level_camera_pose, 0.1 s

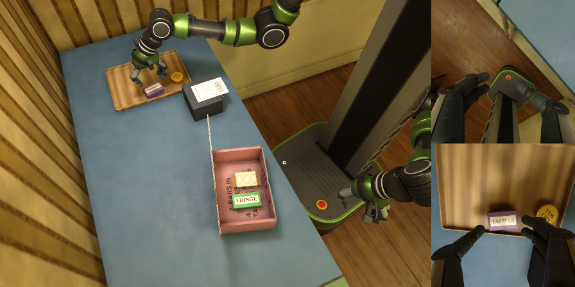R -260 842 788, -8 99 12, 84 0 54, 62, tips 0 -40 146, 12 39 147, -12 39 146. L 356 821 284, 7 100 -4, -87 9 48, 46, tips 0 32 146, 12 -31 147, -12 -31 147. Base. Camera 921, -3 86 52, 100 3 0
R435711447492599512584500554062t500500500i500500500m500500500 L589705321507600496413509548046t500500500i500500500m500500500 B500500500

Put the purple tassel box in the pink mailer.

R435712447492599512584500554072t500492500i500508500m500509500 L589705321507600496413508548046
